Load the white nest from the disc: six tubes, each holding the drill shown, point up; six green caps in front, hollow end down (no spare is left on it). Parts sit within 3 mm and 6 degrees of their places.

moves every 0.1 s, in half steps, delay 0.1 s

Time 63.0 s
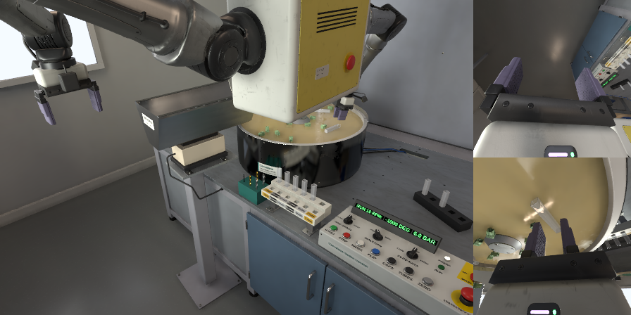C528 R618643601481598492536499407029e635539552 L403558418500600500572500569094e426482345

R506514523494462514500
R503512512496478509500
R502508506499490502500
hold
hold
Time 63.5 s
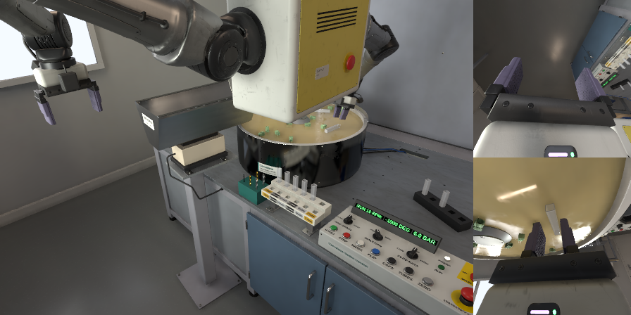C528 R620646606475595482557500418029e632550551 L403558418500600500572500569094e425482345

hold
R497518497500498500500
R494534493500494500500
R490544492
R492538494
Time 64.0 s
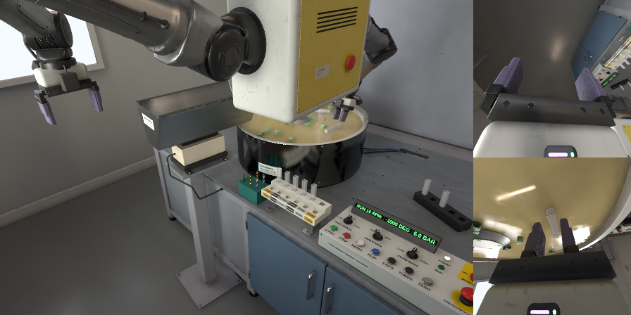C528 R619650605475595482559500420029e630556550 L402558418500600500572500569094e425482345

R493530498
R497520497
R498510499
hold
hold
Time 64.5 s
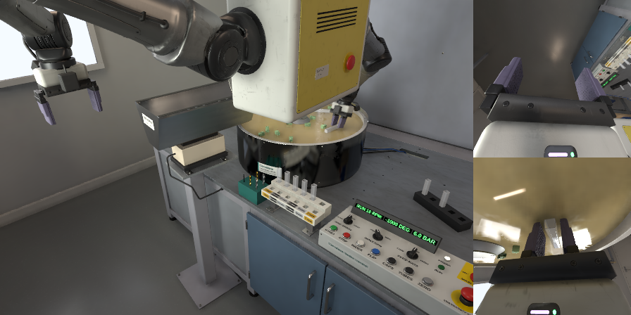C528 R618656604475595482559500420029e628560550 L402558418500600500572500569094e425482345

R500500500500500500482
R500500500
hold
hold
hold
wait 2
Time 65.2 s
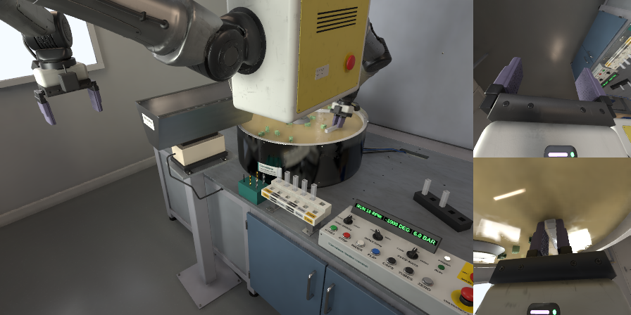C528 R618656604475595482559500420016e628560550 L403558418500600500572500569094e425482345

R500500500500500500494
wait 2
R498474494500498500500
R495452481502494499500
R486446448502480499500
R469460409501464498500
R461478388508456492500
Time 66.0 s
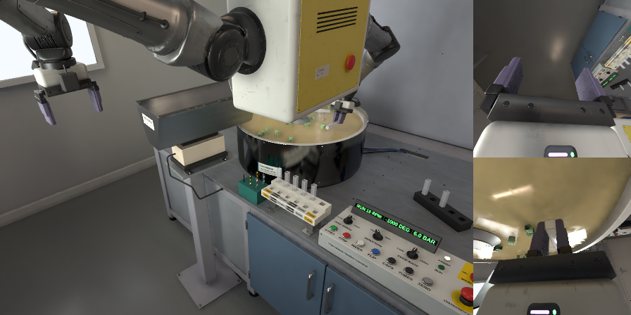C528 R616648597478596481567501426016e636542550 L403558418500600500572500569094e425482345

R465488387517456485500
R470494398519462485500
R473498416517470487500
R476500434516476489500
R478500442518478491500
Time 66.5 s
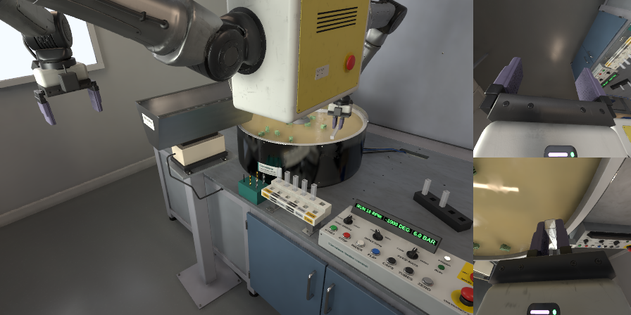C528 R608646572495599490588500452016e635525554 L402558418500600500572500569094e425482345

R480502443519478493500
R480504443519478493500
R480504441521478492500
R476504436525476493500
R472506427529472492500
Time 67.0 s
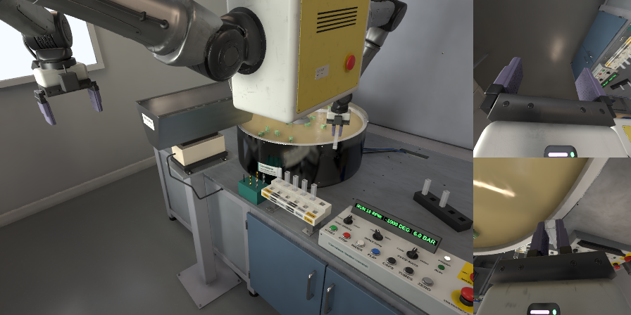C528 R603646557503600508595500470016e636527553 L403558418500600500572500569094e425482345

R466506416535466492500
R458510400544460494500
R452512387551454498500
R448512379554452502500e527632410
R448512379555452505500
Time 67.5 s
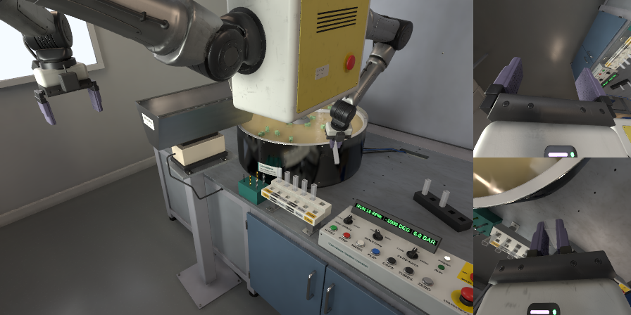C528 R592649529496588548600500508016e642551539 L403557418500600500572500569094e425482345

R444516379557452511500
R445520376558450515500
R445526376560450521500
R447530384557450526500
R454536401547454528500
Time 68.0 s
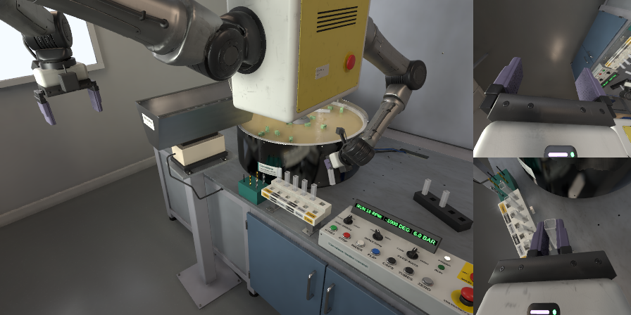C528 R578654497458551575587500549016e642579508 L403558418500600500572500569094e425481345

R465536427536460525500e460562447
R479532460521476515500
R489524484510488506500
R497514497502496501500
hold
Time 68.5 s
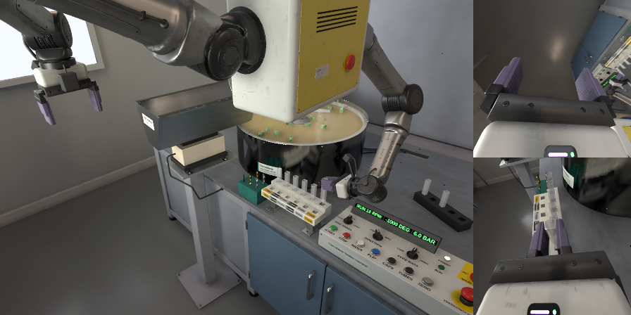C528 R573661487438531572576500565016e635589500 L402558418500600500572500569094e425481345

hold
hold
R500504500
R500510500
R500514500
R500516500
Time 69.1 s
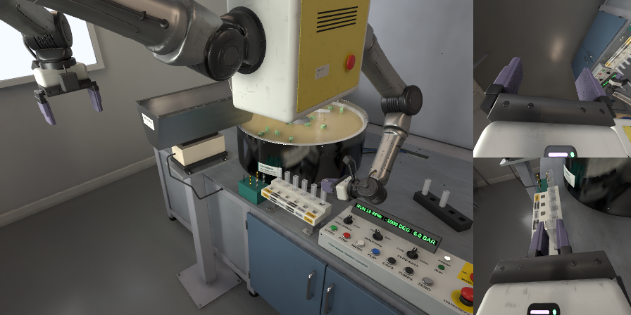C528 R573663487438531572576500566016e635590499 L403558418500600500572500569094e425481345

R500522500
R500526500
R500530500
R500532500
R500526500
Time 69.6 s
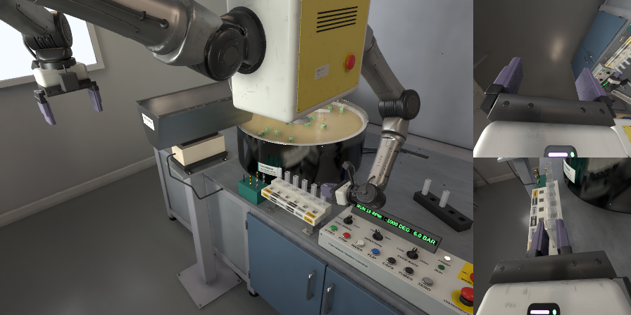C528 R573669487438530572576500565016e631593496 L403558418500600500572500569094e425481345

R500516500
R500508500
hold
hold
hold
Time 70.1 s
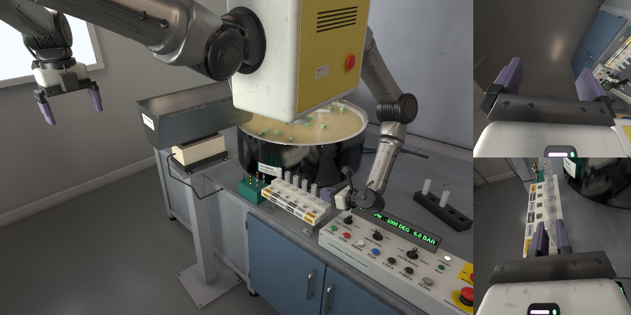C528 R573672487438531572576500565016e630594496 L403558418500600500572500569094e425481345

R500500500500500500510
hold
hold
hold
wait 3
R513484486500500500493
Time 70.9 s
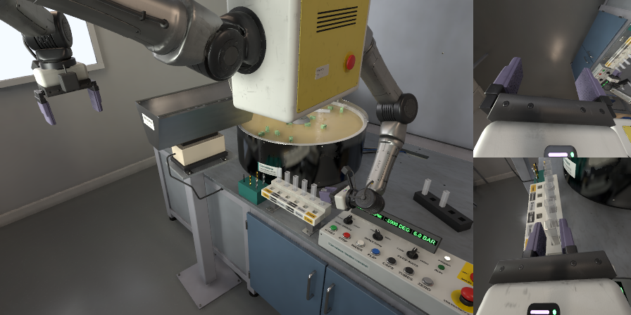C528 R573672487438531572576500565026e630594496 L403558418500600500572500569094e425481345

R521466478499500498500
R501448498489500489500
R466438534476500482500
R434450570468500474500e521458585
R421472584465500470500e499472587
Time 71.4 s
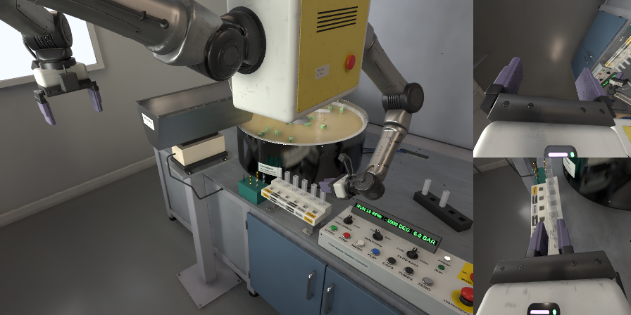C528 R569661491443548567576500565019e637585506 L403558418500600500572500569094e425482345

R412490588465500470500e483486580
R413498590465500472500e471496574
R415504590465498472500e460504573
R417506589465500472500e448508575
R415508590465500472500e434510576
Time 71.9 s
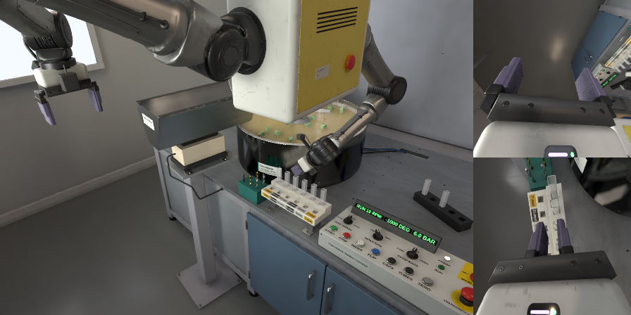C528 R546660514460579547576500565019e629585525 L403558418500600500572500569094e426482345

R416512587465500472500
R418518587465500470500
R418522587465500470500
R418528587464500468500
R425532581464500468500
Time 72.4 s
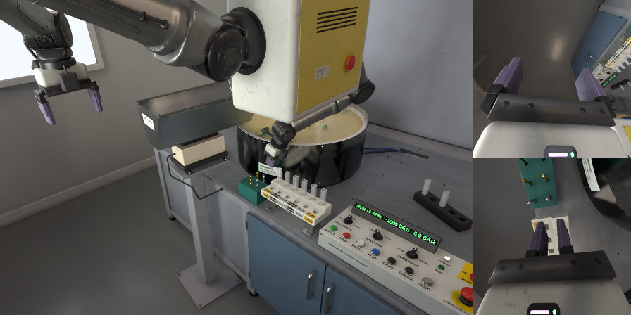C528 R524665537483596520575499566019e606588543 L403558418500600500572500569094e425482345

R437540565468500474500
R453544548473500478500
R474538526482502486500
R489526511492502494500
R501516502498500499500
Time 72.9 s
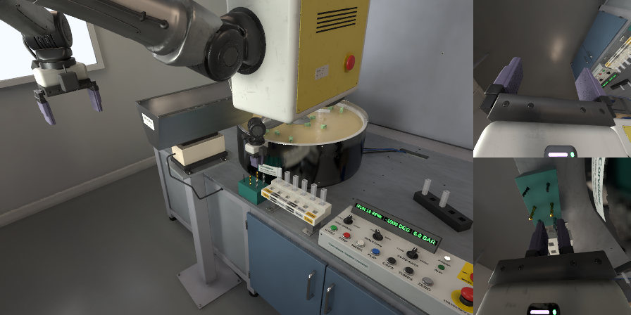C528 R513674548499600500576500565019e587591547 L402557418500600500572500569094e425482345

hold
R500502500
hold
hold
R498516501
R496530501
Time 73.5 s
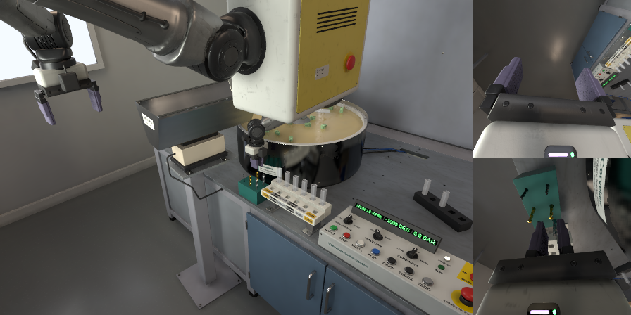C528 R513675548499600500575500566019e586592546 L403558418500600500572500569094e425482345

R498536499
R500534500
R500528500
R500518500
R500508500
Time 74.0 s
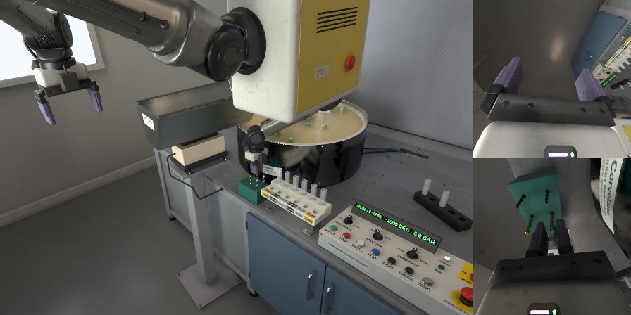C528 R513684548500600500575500566019e583595544 L403558418500600500572500569094e425482345

hold
hold
R500500500500500500481
hold
hold
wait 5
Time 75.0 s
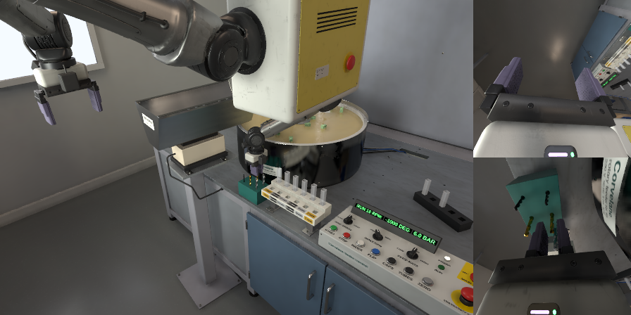C528 R513684548500600500575500566011e582595544 L403558418500600500572500569094e426482345

hold
hold
hold
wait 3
R500474500
R500444500
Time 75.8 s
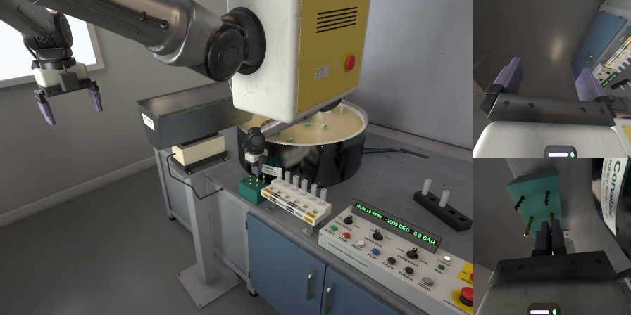C528 R513683548500600500575500566006e583594544 L402558418500600500572500569094e426482345

R502410499
R507388496e541464528
R520380484
R539388468
R564416445499500498500
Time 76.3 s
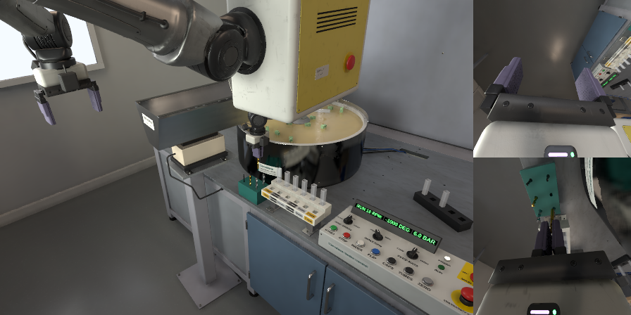C528 R517656545499600501575500566006e595585551 L402558418500600500572500569094e425482345

R583446432
R582476430
R571494441
R547506460
R525512479
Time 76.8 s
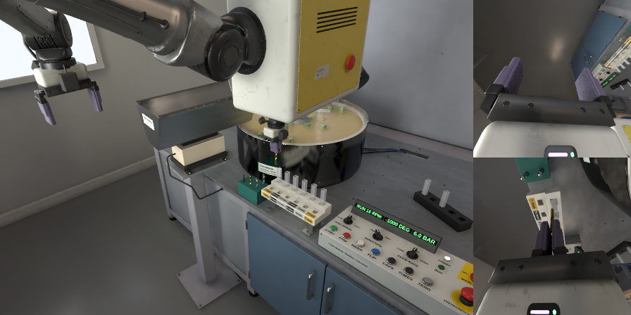C528 R535649530500600501575500566006e610578550 L403558418500600500572500569094e425482345

R508510492
R501506498
hold
hold
hold
R500504500
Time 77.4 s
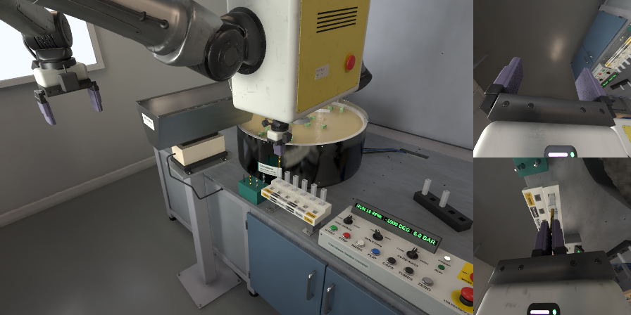C528 R536650529500600500575500566006e611578549 L403558418500600500572500569094e425482345

R500510500
R500518500
R500524500
R502536499
R502548499
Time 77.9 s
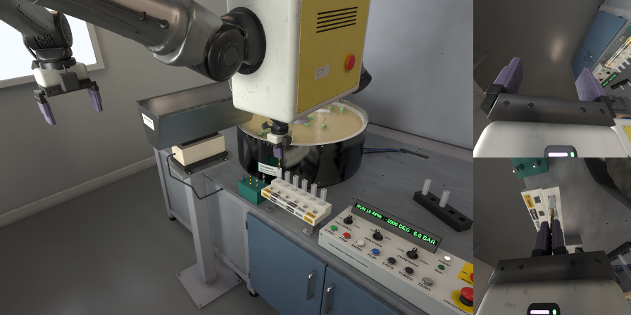C528 R536656529500600500575500566006e610580548 L403558418500600500572500569094e425482345

R499560498
R498562499
R500544500
R502520501
hold
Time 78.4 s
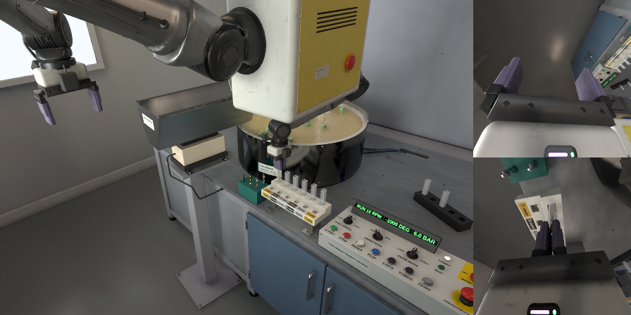C528 R536668529500600500575500566006e608585545 L402558418500600500572500569094e425482345

R500500500
hold
hold
R500500500500500500511
hold
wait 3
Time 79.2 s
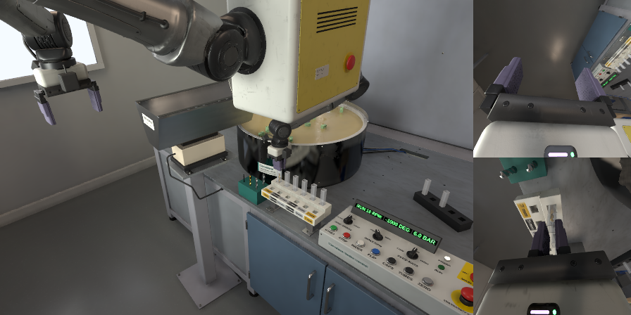C528 R536668529500600500575500566017e608585545 L403558418500600500572500569094e425482345

hold
hold
hold
hold
hold
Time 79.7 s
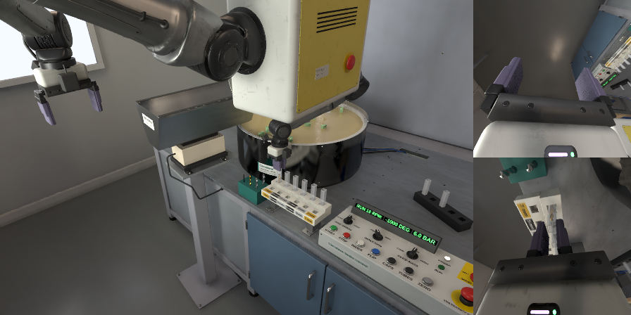C528 R536668529500600500575500566017e608585545 L403558418500600500572500569094e425482345

hold
hold
R493484506
R482470517
R455474541
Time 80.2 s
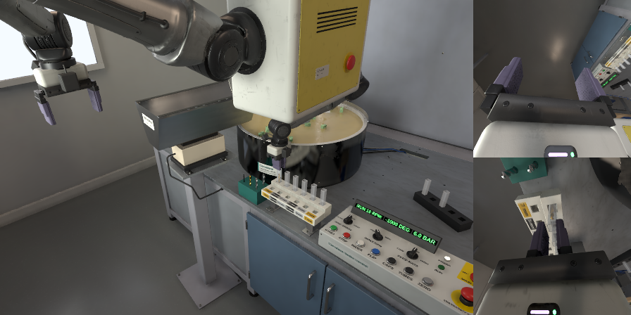C528 R535665530500600500575500566017e607584546 L403558418500600500572500569094e425482345

R432492562
R418506572e435520512
R419516574e429522507
R425528573
R428536570
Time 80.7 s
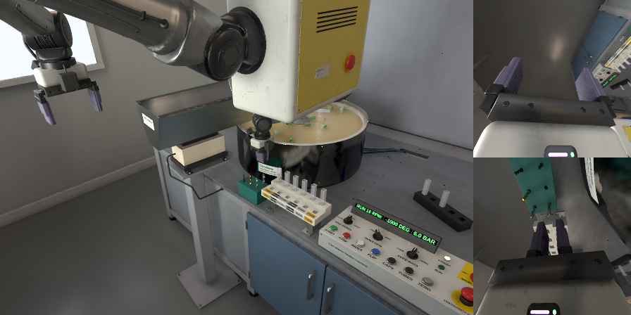C528 R516667548500600500575500566017e591588549 L403558418500600500572500569094e425481345

R442546553
R462552533
R483544515
R495530505
R501514502
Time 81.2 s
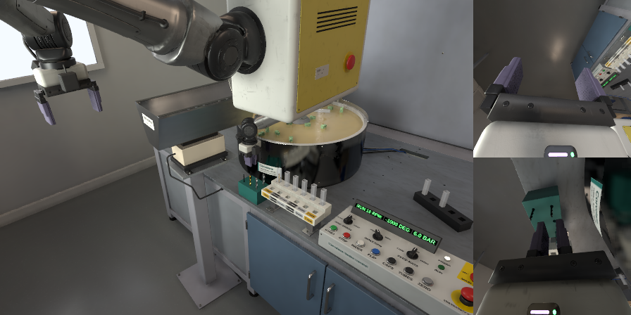C528 R506678556500600500575500566017e578593547 L402558418500600500572500569094e425481345

R500506500
hold
hold
hold
R500514500
R498530501
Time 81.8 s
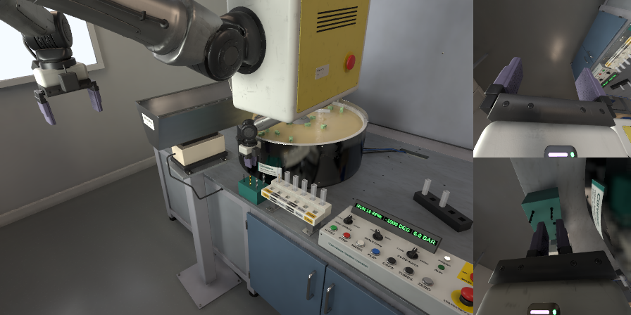C528 R506679556500600500575500566017e577593546 L403558418500600500572500569094e425481345

R498536499
R498534499
R501526502
R500518500
R500508500
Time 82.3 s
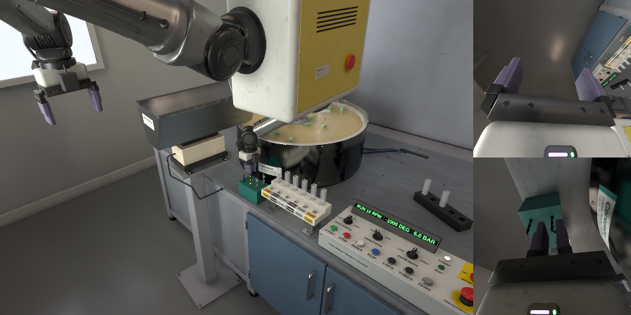C528 R506687556500600500575500566017e573596544 L403558418500600500572500569094e425481345

hold
hold
R500500500500502500484
hold
hold
hold
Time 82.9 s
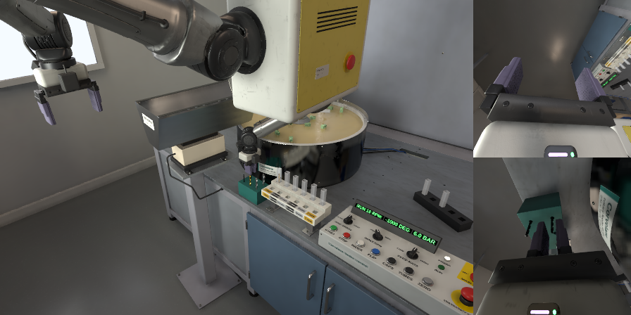C528 R506687556500600500576500565007e573596543 L403558418500600500572500569094e425481345

hold
hold
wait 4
R500472500
R500440500
R504404499
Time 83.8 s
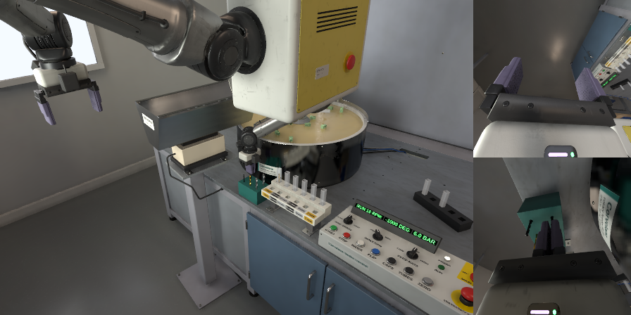C528 R506684556500600500576500565004e576594546 L402557418500600500572500569094e425481345

R512382490
R533380468
R557396445
R582428421
R595452409
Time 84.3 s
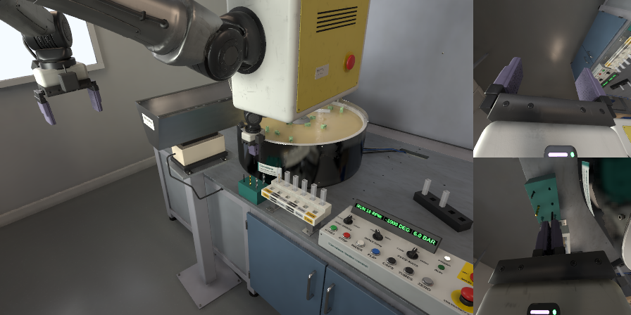C528 R514656548499600501576500565004e595584552 L402558418500600500572500569094e425482345

R600476404
R598486404e580480476
R586496414
R572504428
R547510454
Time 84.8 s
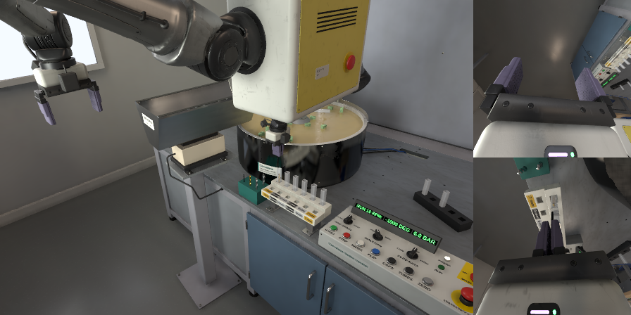C528 R538651526500600501576500565004e613578547 L403558418500600500572500569094e425482345

R528512474498498499500
R512508490
R501504498500500500500
R500502500
hold
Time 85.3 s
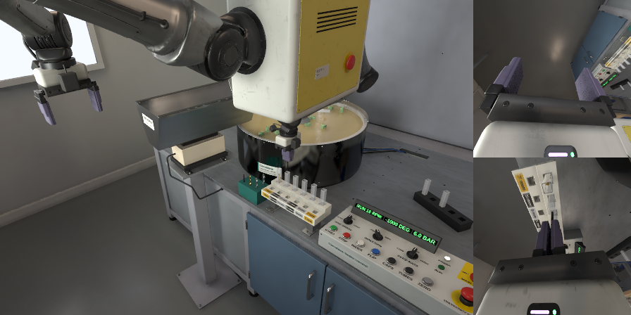C528 R543653521500600500576500565004e616578546 L403558418500600500572500569094e425482345

hold
hold
R499504498
R499510498
R499516498
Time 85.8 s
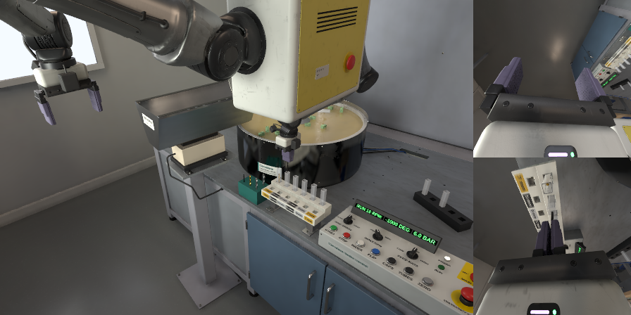C528 R544654521500600500576500565004e615578546 L403558418500600500572500569094e425482345

R500522500
R500536500
R500548500
R499550498
R500542500
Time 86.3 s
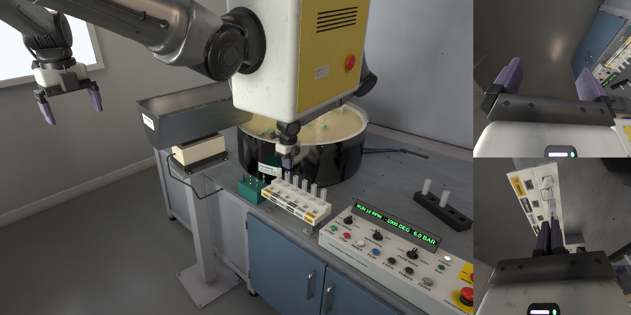C528 R543664520500600500576500565004e614582543 L402558418500600500572500569094e425482345

R500526500
R500514500
R501506502
hold
R500500500
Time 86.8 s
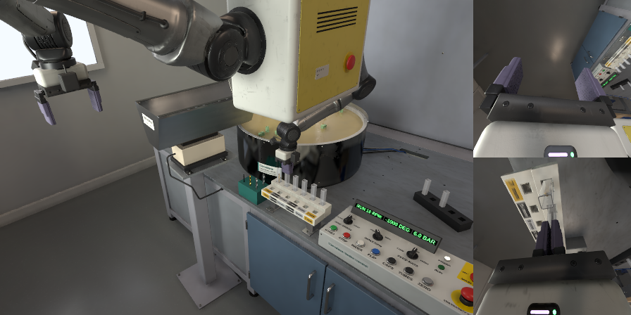C528 R543668521500600500576500565004e613584542 L403558418500600500572500569094e425482345

hold
R500500500500500500511
hold
hold
hold
hold
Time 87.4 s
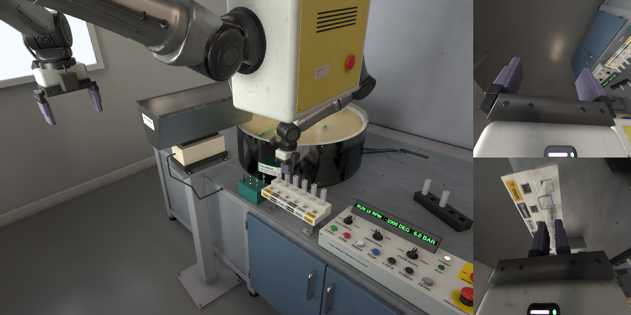C528 R543668521500600500576500565015e613584542 L403558418500600500572500569094e425482345

hold
hold
hold
hold
hold
